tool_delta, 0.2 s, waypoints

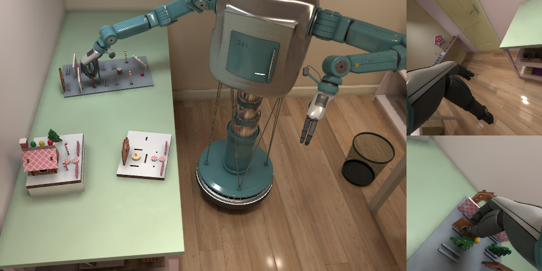R -472 1092 1383, 0 100 1, -96 0 -28, 1, tips 15 40 125, 21 55 126, 4 56 125. L 399 849 836, 0 100 0, 39 0 92, 96, tips 15 12 123, 21 -106 124, 4 -106 125. Base. Camera 1162, 4 73 68, 100 -6 0

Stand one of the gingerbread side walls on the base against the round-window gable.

R500500500500500500499t501513495i499492497m500496498 B500500500
